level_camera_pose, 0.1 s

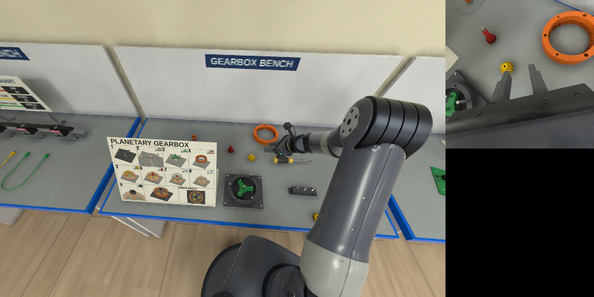R 223 651 501, -51 73 46, 66 -1 75, 34. Base. Camera 751, 0 80 61, 100 0 0
R556663375449573546566499575034 B500500500

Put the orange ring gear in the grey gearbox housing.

R563664387456572553576499565034
